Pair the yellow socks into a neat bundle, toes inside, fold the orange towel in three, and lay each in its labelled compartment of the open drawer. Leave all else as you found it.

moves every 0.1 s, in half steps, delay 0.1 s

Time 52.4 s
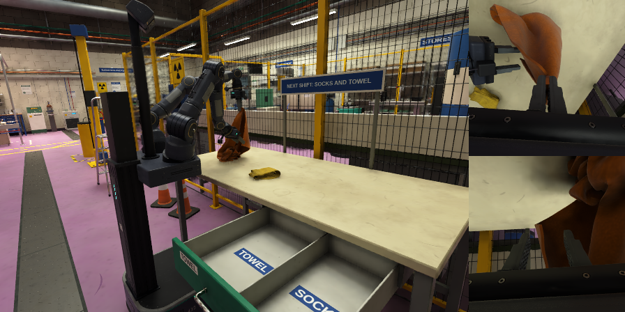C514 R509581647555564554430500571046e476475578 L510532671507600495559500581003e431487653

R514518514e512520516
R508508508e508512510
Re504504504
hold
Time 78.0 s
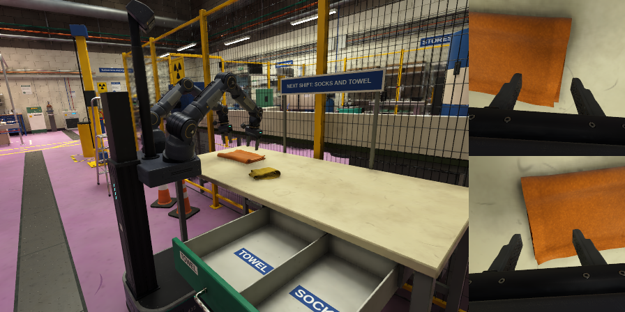C514 R526590640489598514437483576070e490488581 L485590689511598487437518576068e422488663

R498496498500500500500 L498498498
R500502498 L498504498
R500524500 L500524498
R502550500 L500548498
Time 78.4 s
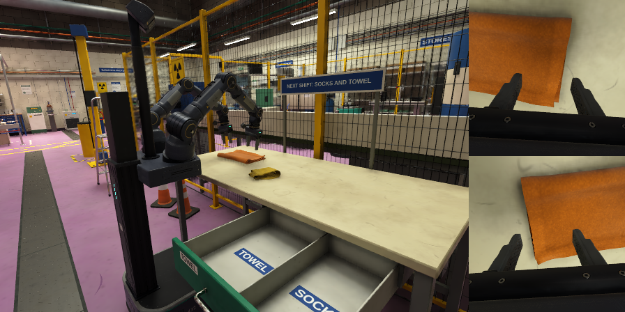C514 R526590640489598513437483576070e490488581 L485590689511598487437517576068e422488663

R502560500500498500500 L502560500
R502560500 L502562500
R502552500 L500552498500498500500
R500542500 L498542498
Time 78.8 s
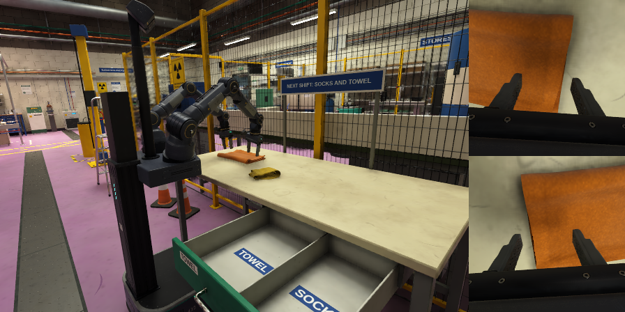C514 R526601640489598513437483575070e493495584 L486601689511598487437517576068e426494665

R500534498 L498534498
R498530500500500500486 L500530496500500500488
R494518504 L502518494
R492506506500500500472 L506506492500500500474
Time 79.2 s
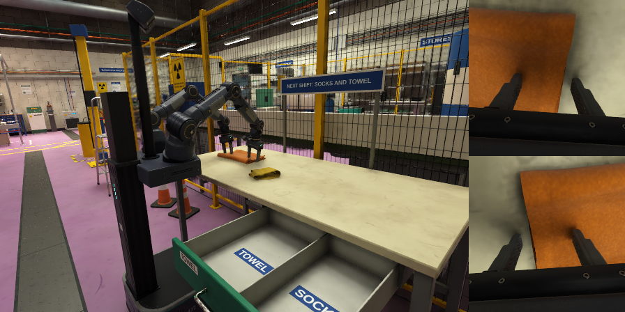C514 R527609640489598513437483575070e495501586 L486609689511598487436517575068e428499667

R490502510 L508502488
R488504512502500500460 L508502486500500498472
R488502510502500500472 L506502490
R490500506500500500490 L504502492502500500490
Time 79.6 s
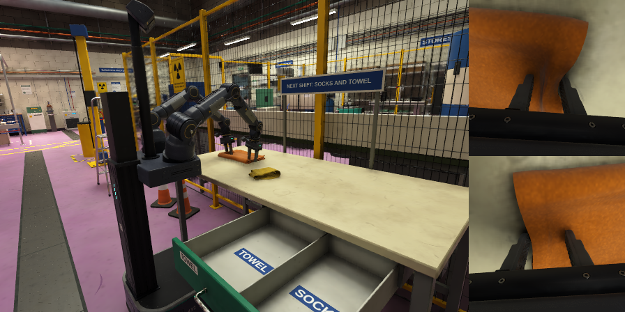C514 R525611643489598513437482575042e494502588 L488610686512598486436518575030e429500666

R494504504498500500490 L504504490502502502490
R494504506498500500490 L504506492500500502490
R492504508500500500490 L506506488500500502490
R490504508 L504508488500500502491
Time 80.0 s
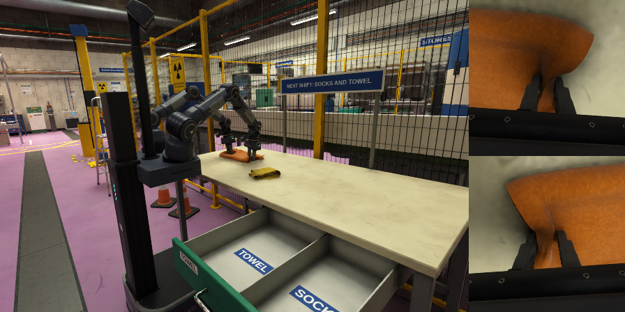C514 R523610644488598514436482575029e494502589 L489610685512598487437518575018e430500665

R492504504 L502510490500500500491
L500512492500500500492
R498506496498500498490 L498510494500500502492
R498506496498500498490 L498512494500502502492
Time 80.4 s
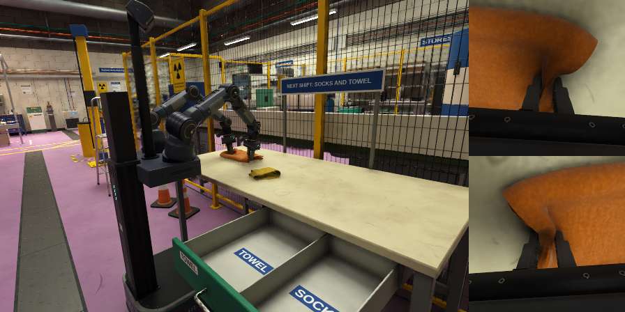C514 R522610646488598515436481575021e493502590 L490610684512598487436518575015e431500665

R500508494498500500491
R500508494498500500491
R500508494498500500492
R500508494496500500492
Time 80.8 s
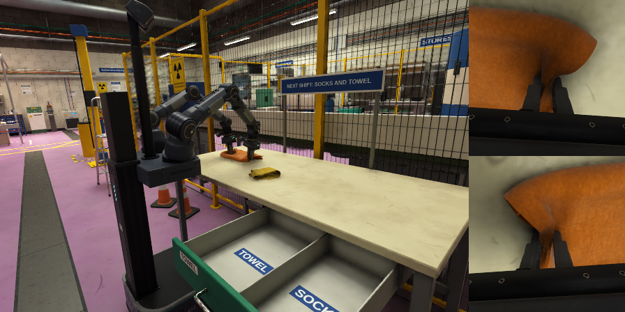C514 R522610646489598515436481575016e493502590 L490609684512598487437518575014e431500664

R500510494496500500492
hold
hold
hold
R500476494 L498480494
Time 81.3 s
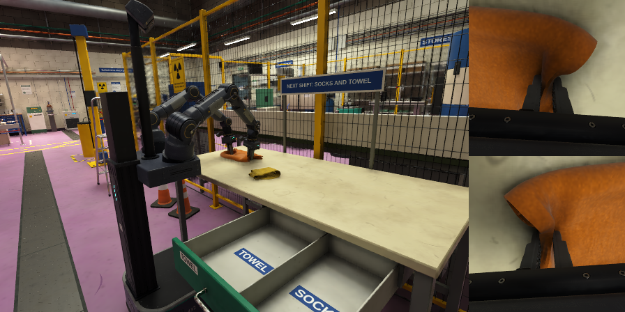C514 R522610646488598514436482575015e493502590 L490609684512598487437518575014e431500664

R498444496 L500448492
R496424496500502498493 L498426494500500500494
R492416494500502500494 L494416494500500500494
R482418488500500500494 L484418486500500500494
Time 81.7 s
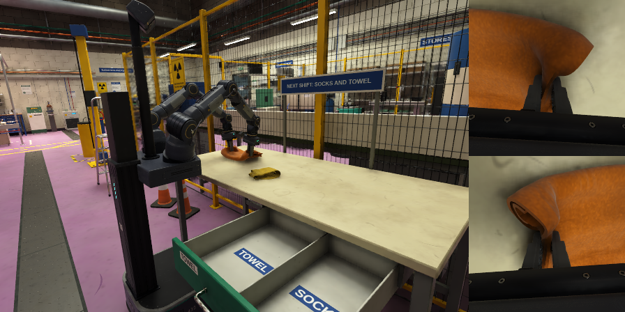C514 R522601646489598513437482575012e490496588 L491601683511598487437518575012e429494662

R472426479 L475426477
R453438467498500498500 L455438463502500502500
R437452453 L439452451
R427468444496502498500 L429468444502502502500
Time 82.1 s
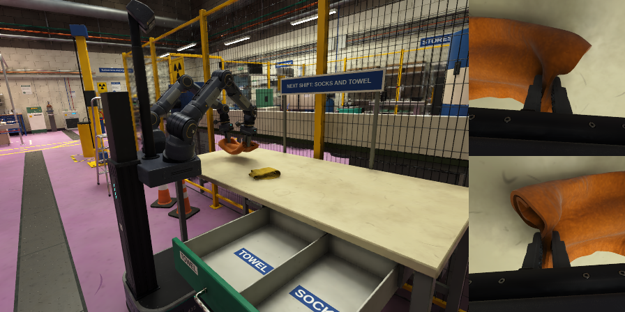C514 R516585642489599513436483575012e484483581 L485586678511599487436517575012e421482658

R425478440496502498500 L425478442504502502500
R423484440496500498500 L423484442504502504500
R421484438496500498500 L423484440
R423484440496502498500 L425484442502502504500
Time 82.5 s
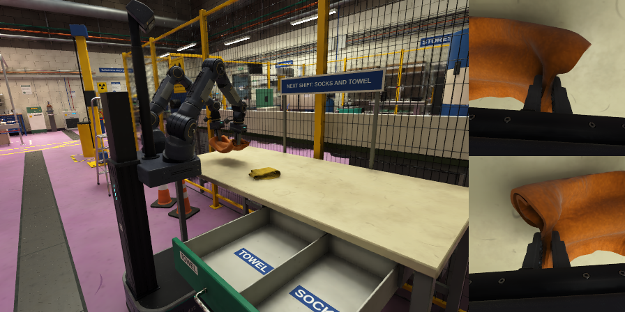C514 R500580631491599511437486576012e475471572 L470580667509599490437514576012e409470651

R423484440496502498500 L423484442
R421484438 L421484440504502504500
R427484444496500498500 L427484444
R453490463 L453490463
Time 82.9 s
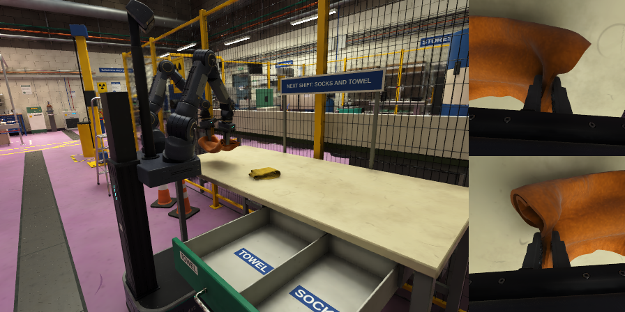C514 R484577618493599510437488577012e466462563 L454577655508599491437512577012e397462645

hold
hold
hold
L498498498
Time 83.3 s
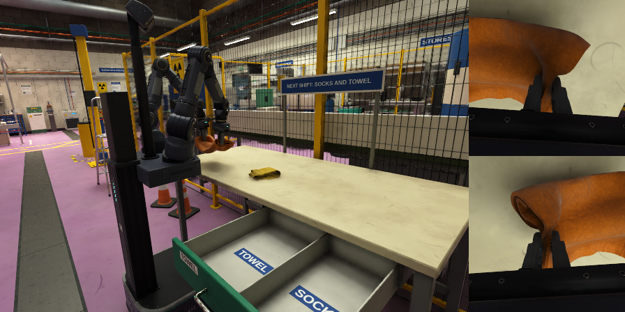C514 R478576614493599508437489577012e463460559 L448576650507599491437511577012e392460642

hold
B500500499
B501499495
B503497489
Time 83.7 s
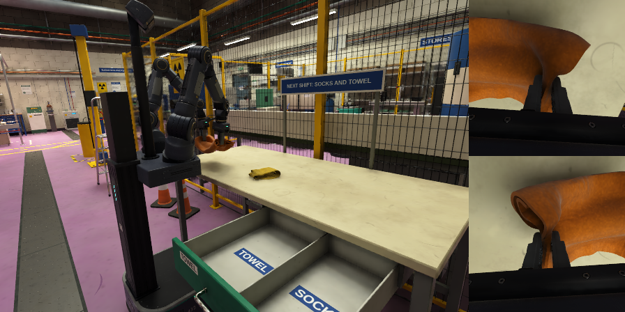C514 R478576614493599508437489577012e463460559 L448576650507599491437511577012e392460642

B505495481
B506493474
B508491467
B509489462
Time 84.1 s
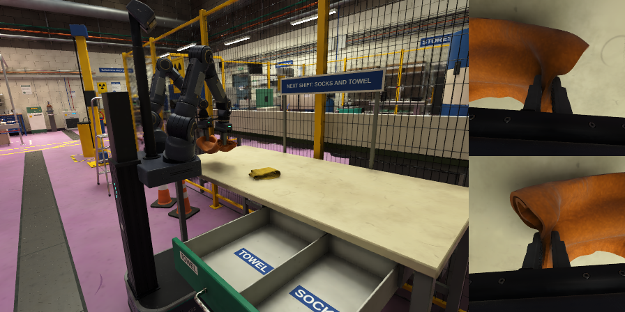C514 R482576611493599508440489579012e465460555 L453576648507599491440511579012e399460642

R498498496500502498500 B511487455
B512486449
B513485443
B514483439
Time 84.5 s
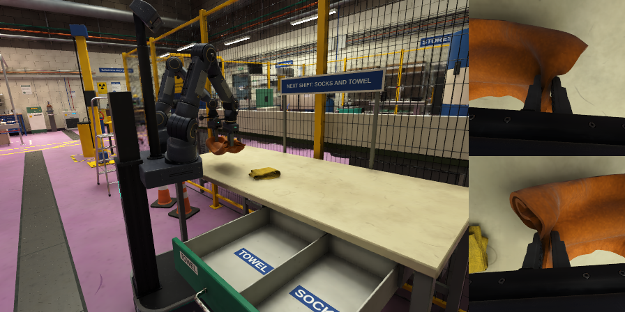C514 R494576596495599509452490587011e469460545 L472576637505599491452511587012e416460639

B515481433
B516480431
R498498498500502500500 B517479425
B518478421
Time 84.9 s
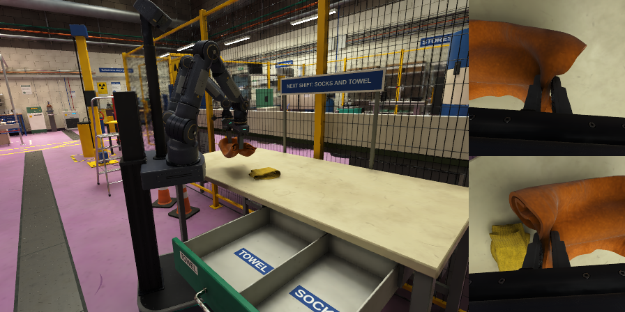C514 R508576575497599510469490595011e474460529 L493576619503599490469511595012e439460632

B518478419
B519476415
B519476413
R500500496 B520475413
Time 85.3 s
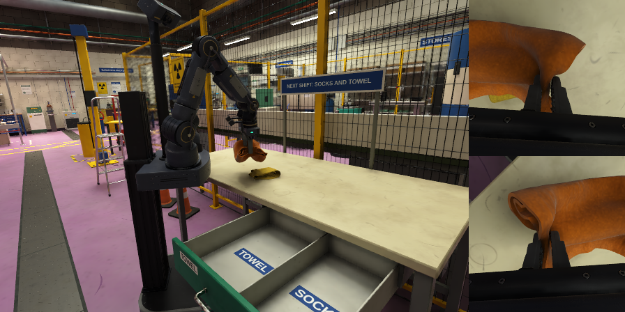C514 R519576545499599510493490599011e475460508 L515576592501599489492511599012e465460617

B520475413
B520475412
B519476415
B519476414
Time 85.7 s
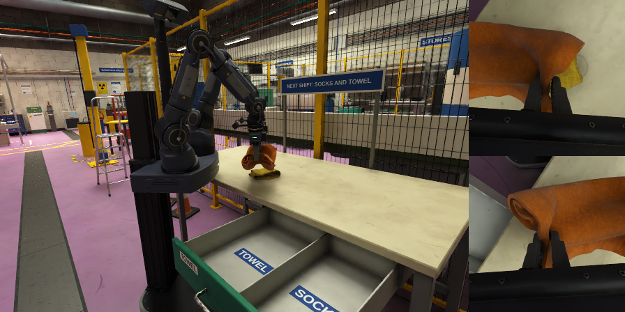C514 R523576510502599510518489598011e471460486 L531576556498599490518511598011e489460594

B519476415
B518477417
B518478422
B517479424
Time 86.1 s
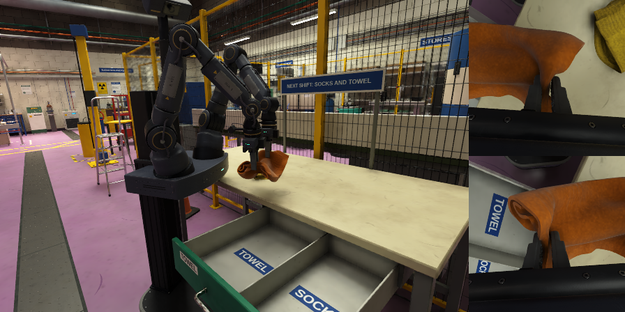C514 R518576477505599510542489590011e461460467 L537576520495599490541511590011e505460567

B516480429
B515481433
B515482436
B513485443
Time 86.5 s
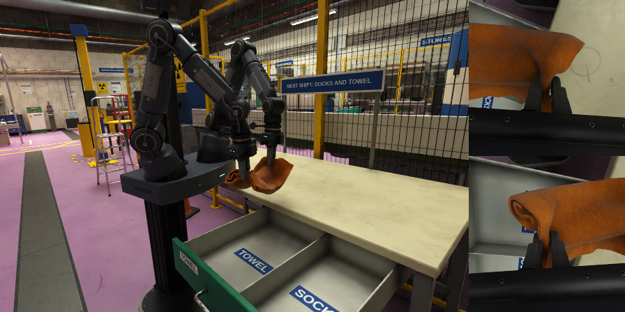C514 R506576451507599508560490579011e449460452 L535576488494599491560511580011e514460540

B512486448
B511487453
B510489460
B508491466
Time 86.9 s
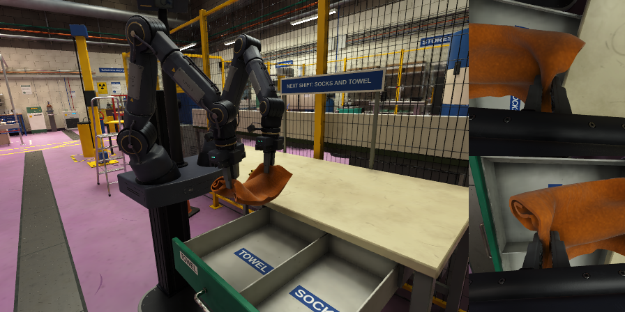C514 R496576435508599507570489570011e439460443 L530576468492599493570511570011e516460521

B506493473
B505494480
B503496487
hold
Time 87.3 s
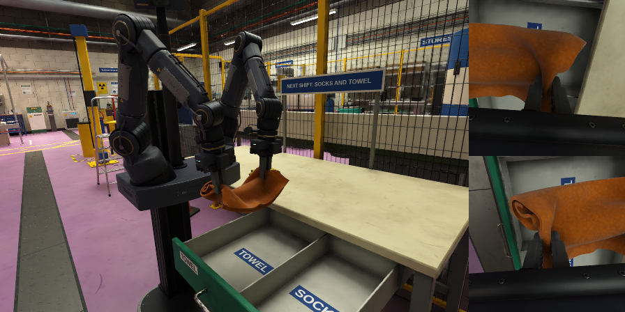C514 R488576424508599507577489563011e433460439 L524576454492599493577511563011e516460510

hold
hold
hold
hold
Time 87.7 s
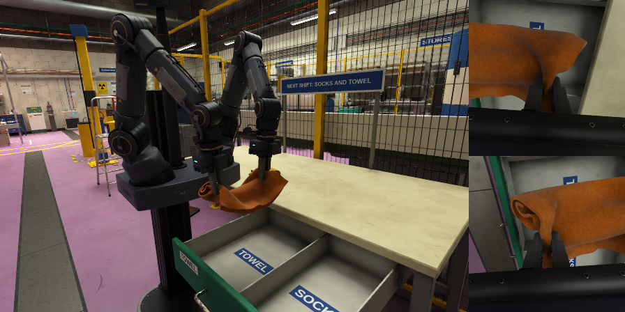C514 R487576423508599506578490562011e432460439 L524576453492599493577511562011e516460508

hold
hold
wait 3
R502538500498502502500 L502538500502500498500
R506578500496500504500 L506578500502500496500
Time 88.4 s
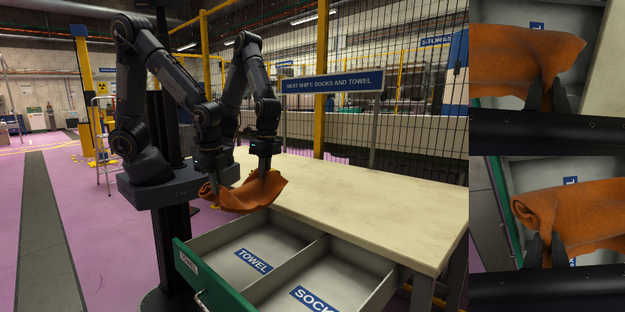C514 R487576423508599506578490562011e432460439 L524576453492599493577511562011e516460508

R508600498496500504500 L508600500504502496500
R508596498496500504500 L508596500502502496500
R508592500496500504500 L506592500502500494500
R508592500496502504500 L506592502502500494500
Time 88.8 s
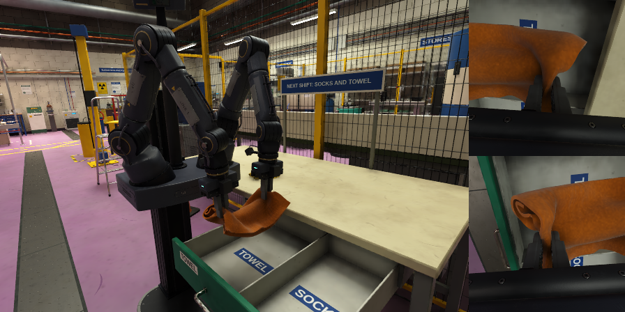C514 R489597423505600504578494563011e448468435 L526597452494600496578507563011e520467492

R508594498496502504500 L508594502504500494500
R508594498496500504500 L510592500504500496500
R508592498496500504500 L508592500504500496500
R506590500496500504500 L506590502502500494500
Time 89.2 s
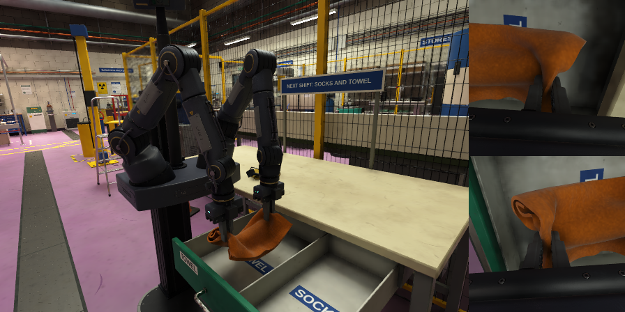C514 R491617422502600502578497563011e465482432 L527617452497600498577503563011e524481475

R502580500 L506582502502500494500
R500564498496500502500 L506564502
R496552496 L504552504
R496546496 L504544504
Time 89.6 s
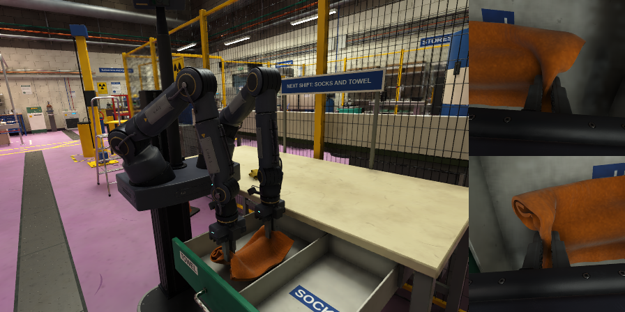C514 R492633422500600500578500563011e475497430 L529634452499600499577501563011e526496463

R494542496 L504542504
R494538496 L502540506
R494524498 L502524504
hold
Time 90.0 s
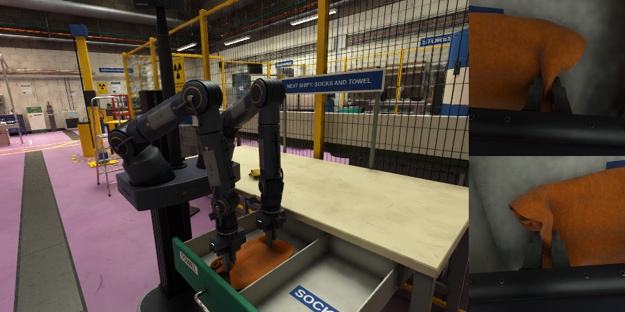C514 R492642421500600500578500563011e479505428 L529642452499600499577501563011e528505459

hold
R496498498 L500498504
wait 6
R496498498500500500540 L500498504502500498540
R496498498500500500540 L500498504502500498540
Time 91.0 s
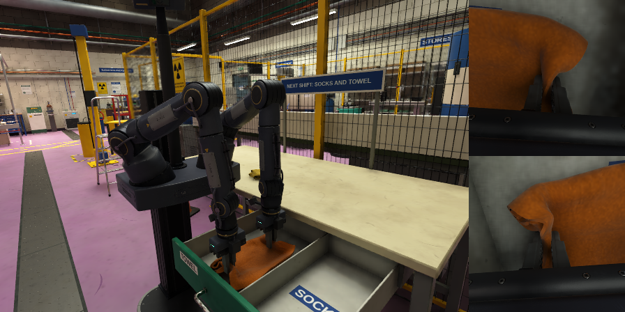C514 R492643421501600500578499563011e479507427 L529643453499600499577501563011e528506459

R496498498498500502540 L500498504502500498540
R496498500498500502540 L502498504502500498540
R500498502498500502540 L500498502502500500540
R498498500500500500540 L498498500500500500540
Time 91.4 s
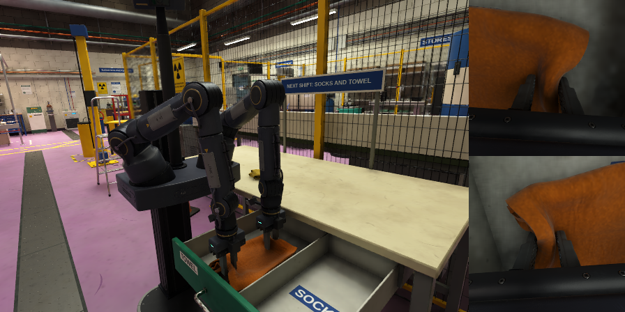C514 R491643421500600500577500563027e479507427 L530643453500600499577501564032e528506459

R500498500500500500536 L498498500500500500534
hold
hold
hold
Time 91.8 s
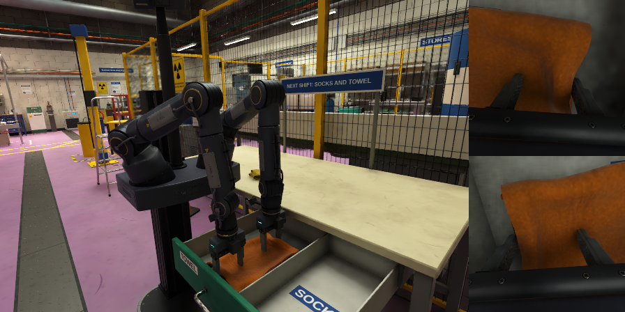C514 R491643421500600500577500563085e479507427 L530643453500600500577500564074e528506459

hold
hold
R498484502 L500484500
R498442502 L500440500
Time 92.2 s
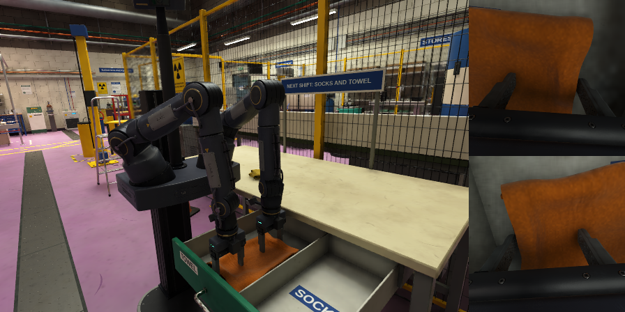C514 R491642421500600500577500563085e479507427 L530643453499600500577500564085e528506459

R498400500 L498400502
R498384502 L498384502
R498382502 L498382502
R498386502 L500386502
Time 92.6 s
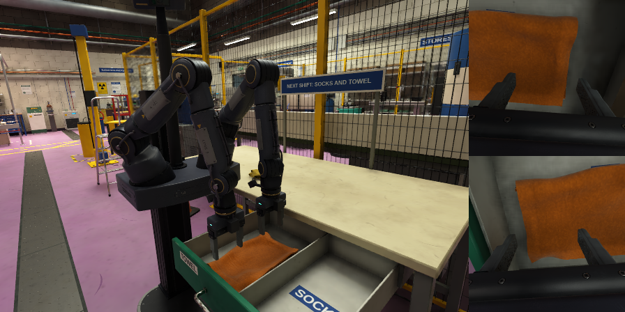C514 R491625421500600500577500563085e472491431 L530625453500600499577501564085e525489467

R496384500 L500384504
R490382498 L504386510
R482396494 L513402526500496500505
R472418487 L535426557496488502500
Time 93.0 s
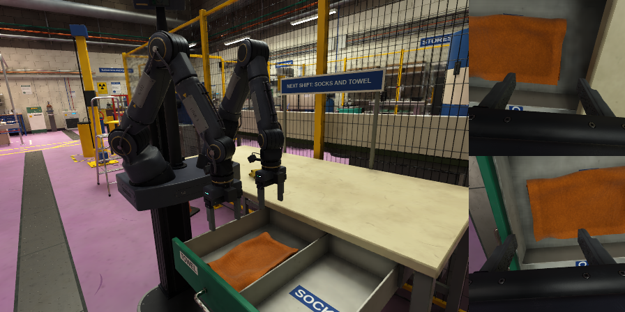C514 R490598421501600500577500563085e457473437 L531598454500600499577501564085e519471485

R466444485 L550450587494480506510
R464460485 L560472603494476506500
R462468485 L562486607494476506505
R458472481 L563492610494476506500
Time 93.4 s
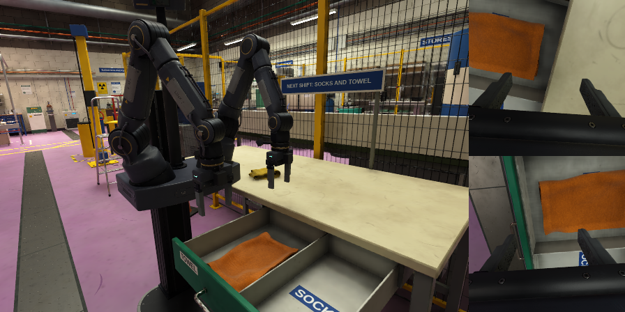C514 R483586418500600500577500563085e443464439 L542589472497600495567506574100e523463507

R454474481 L563490612492476506505
R454474481 L557488611492476506500
R452474479 L551488617494476506505
R453474477500498500500 L537488623496472506500
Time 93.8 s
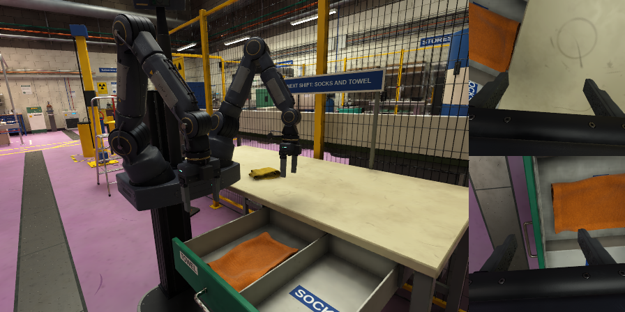C514 R474581414500600500577500563085e434461438 L555587496493599488552514584110e526462525

R455476477500490500507 L517488624498468508500
R456476479500478500500 L495488626504462514500
R456478479500468500513 L475486625510456518500
R460480479500466500500 L457486625512454518500
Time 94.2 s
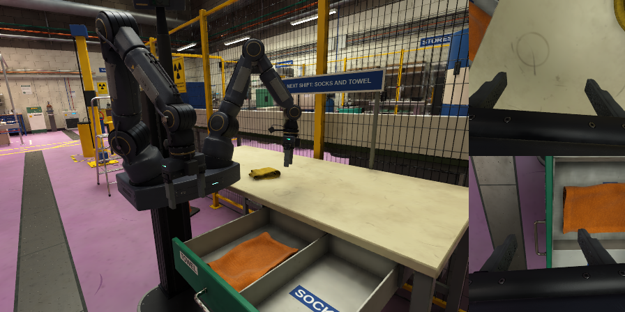C514 R465576409501600500570500572089e423458437 L558585522488598485528517594110e523461536

R462482479500466500508 L445486619512456518500
R464482479498466500500 L437486619514456520500
R464482481498468500506 L437486619514456520500
R466484481500468502500 L437486617512456518500
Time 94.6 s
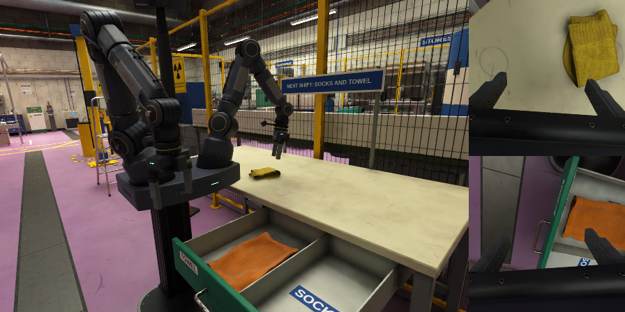C514 R457572404501600500550500587110e413457436 L547582547479597488494511599110e518460541

R468486483500472502500 L444488601510462516500
R480490490500482500500 L467492559508478510500
L488498520
hold
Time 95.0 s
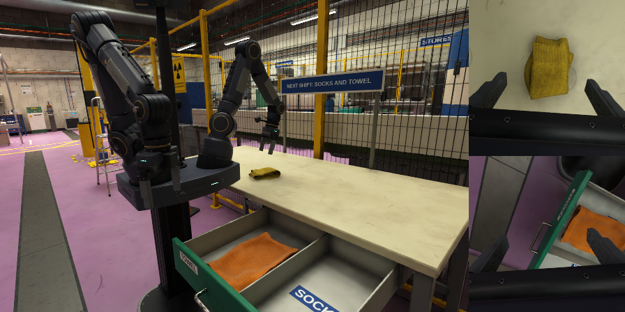C514 R452569402500600500535500594110e407457437 L538580564473596488472504596110e518460542

hold
hold
hold
L500500500
hold
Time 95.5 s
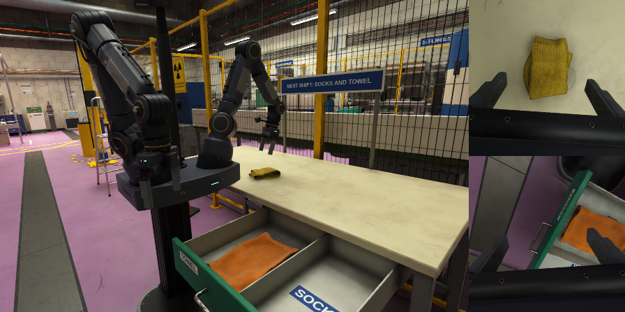C514 R452569402500600500535500594110e407457437 L538580564473596489472503596110e518460542

hold
L498534498504492488500
L498570498509484474500
L498588498511482468500
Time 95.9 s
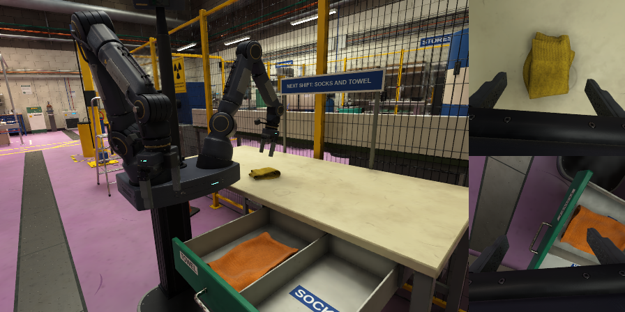C514 R452569402500600500535500594110e407457437 L538585564478597490469503595110e519461542

L498582500511482468500
L496566502509488478500
L496552504506494488500
L498544502504498494500
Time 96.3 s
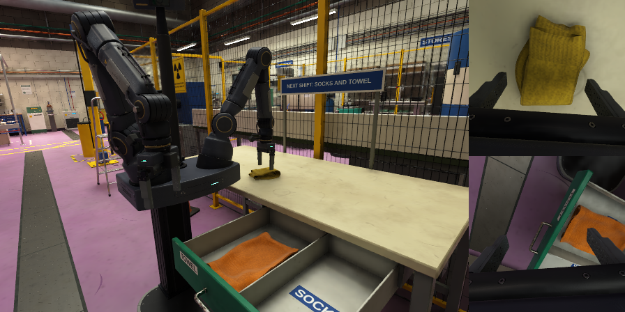C514 R453569402500600500535500594110e407457437 L538601564497600495460504591110e530467545

L498540500502498496500
L498538500502500496500
L498536500500500496500
L498522500
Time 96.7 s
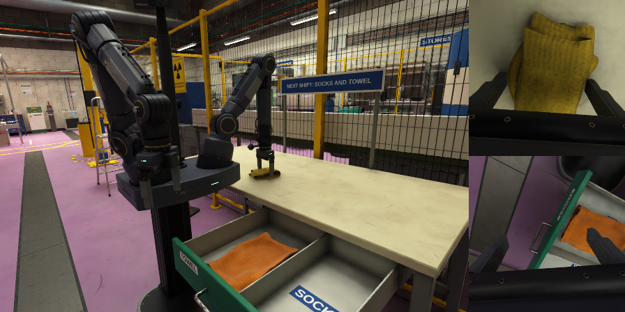C514 R453569402500600500535500594110e407457437 L538610564500600497459503591110e536473552

L500506502500500498500
L500502500500500498460
L500500500498500500460
L500500500498500500460
